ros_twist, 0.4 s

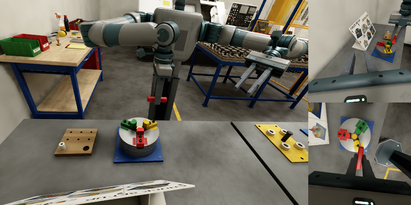R 621 -50 230, 0 0 -100, -98 -21 0, 17. L 659 247 352, 61 -57 -54, -68 -73 0, 32. Base. Camera 1147 -49 567, -83 -2 -56, -10 99 12

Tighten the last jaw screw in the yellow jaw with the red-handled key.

right_twist: {linear: {x: 0.000, y: 0.000, z: 0.002}, angular: {x: -0.01, y: 0.01, z: 1.98}}
right_gripper: {position: 0.000}
left_twist: {linear: {x: -0.001, y: 0.000, z: 0.000}, angular: {x: 0.00, y: 0.00, z: 0.00}}
left_gripper: {position: 0.032}
cmd_vel: {linear: {x: 0.000, y: 0.000}, angular: {z: 0.000}}
